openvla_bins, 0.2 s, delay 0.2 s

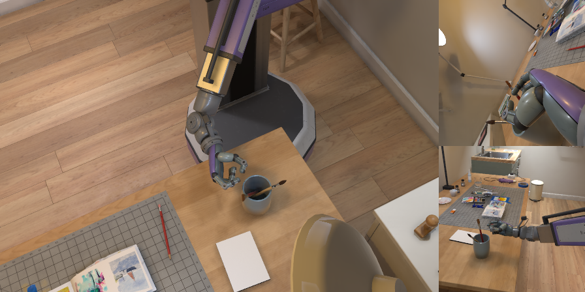R 66 85 1317, 87 32 -37, -44 84 -32, 0, tips 18 33 105, 19 62 105, 7 33 76, -8 29 69, -18 31 61. Camera 1337, -4 -51 -86

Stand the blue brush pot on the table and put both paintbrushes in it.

105 120 123 131 127 128 71 127 121 130 127 134 129 128 129 130 128 129 130 128 129 129
